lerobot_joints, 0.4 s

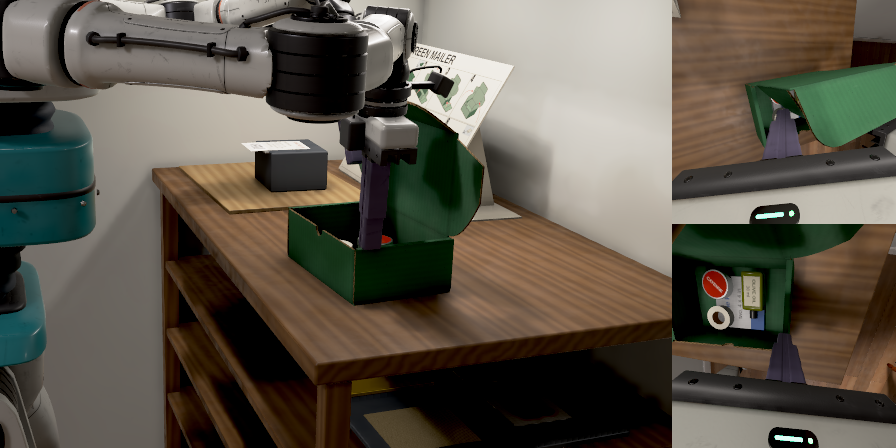R joints 87 42 -87 102 -89 86 -121, 462 -161 88, 1 10 -99, 1 -99 -10, 0. L joints 81 29 -69 88 -87 83 -116, 514 31 153, 4 -43 -90, 10 -89 44, 0. Torso joints 381. Base. Camera 22 -1213 430, 34 90 -27, 94 -34 3
{"right_j1.pos": 87.3, "right_j2.pos": 42.5, "right_j3.pos": -86.9, "right_j4.pos": 101.9, "right_j5.pos": -89.1, "right_j6.pos": 86.4, "right_j7.pos": -121.0, "right_grip.pos": 0, "left_j1.pos": 80.5, "left_j2.pos": 28.6, "left_j3.pos": -69.2, "left_j4.pos": 87.8, "left_j5.pos": -87.3, "left_j6.pos": 82.7, "left_j7.pos": -116.4, "left_grip.pos": 0, "t1.pos": 381.4, "forward.pos": 0.0, "left.pos": 0.0, "turn_left.pos": 0.0}

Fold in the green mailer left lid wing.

{"right_j1.pos": 87.3, "right_j2.pos": 42.5, "right_j3.pos": -86.9, "right_j4.pos": 101.7, "right_j5.pos": -88.9, "right_j6.pos": 86.6, "right_j7.pos": -121.4, "right_grip.pos": 0, "left_j1.pos": 80.1, "left_j2.pos": 28.3, "left_j3.pos": -69.0, "left_j4.pos": 86.9, "left_j5.pos": -87.2, "left_j6.pos": 81.8, "left_j7.pos": -117.4, "left_grip.pos": 0, "t1.pos": 380.5, "forward.pos": 0.0, "left.pos": 0.1, "turn_left.pos": 0.0}
